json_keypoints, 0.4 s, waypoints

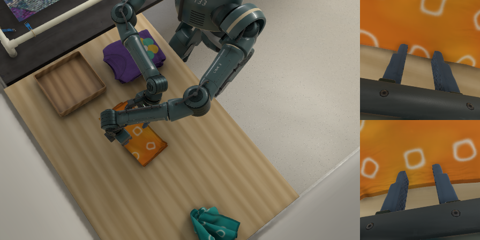R 476 182 844, 41 4 -91, 9 -100 -1, 36. L 575 195 842, -14 -1 -99, -10 99 1, 36. Base. Camera 789 751 2298, -28 -30 -91, -80 60 4
{"right": {"points": [426.6, 176.9, 953.5, 473.3, 210.1, 844.4, 478.5, 154.0, 844.0]}, "left": {"points": [591.5, 196.3, 960.9, 571.8, 223.1, 842.2, 577.5, 167.3, 842.0]}, "base": [0.0, 0.0, 0.000]}

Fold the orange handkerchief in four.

{"right": {"points": [430.5, 176.2, 924.7, 477.2, 209.5, 815.6, 482.4, 153.3, 815.2]}, "left": {"points": [590.2, 194.4, 932.1, 570.6, 221.2, 813.4, 576.3, 165.4, 813.1]}}
